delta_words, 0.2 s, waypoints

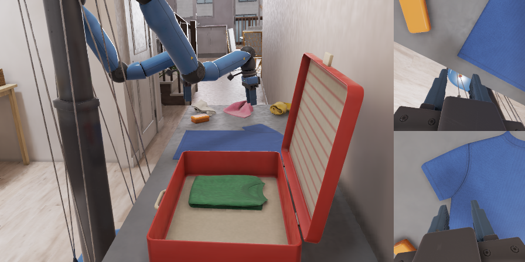R 241 421 1627, 10 99 0, 20 -2 -98, 40. L -63 403 1684, 0 100 0, 20 0 -98, 41. Base. Camera 574, -1 32 95, 100 4 0

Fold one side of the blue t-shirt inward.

R right 19 up 3 away 33 tipaway 1 cw 6 tipright 1 L right 1 down 4 near 3 cw 7 B500500500
